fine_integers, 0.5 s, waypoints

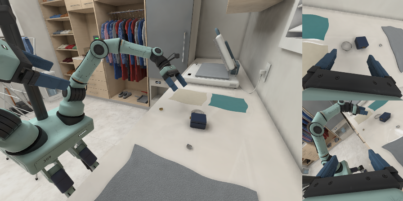R 296 -96 311, 2 84 -54, 90 -25 -36, 94. L 539 365 147, 71 -25 -66, -26 -96 8, 94. Camera 692 -311 407, -39 80 -45, 91 42 -3
29562,-9568,31074,-18925,-11650,-6556,9400,53894,36518,14660,26882,-3022,12024,9400

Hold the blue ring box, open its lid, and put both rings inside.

29547,-9604,31084,-18913,-11650,-6553,9400,59819,25806,9280,30459,2072,8968,9400
